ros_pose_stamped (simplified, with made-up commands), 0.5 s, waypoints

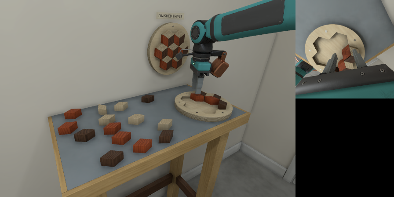R 532 53 66, 0 -1 -100, 96 -27 0, 49. Camera -51 461 342, 85 -28 -44, -30 -95 2
pose: {position: {x: 0.5319, y: 0.0529, z: 0.0658}, orientation: {x: 0.798, y: 0.603, z: -0.001, w: 0.002}}
gripper: {position: 0.0488}

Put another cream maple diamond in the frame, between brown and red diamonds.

pose: {position: {x: 0.5434, y: 0.2556, z: 0.0686}, orientation: {x: 0.786, y: 0.618, z: 0.000, w: 0.001}}
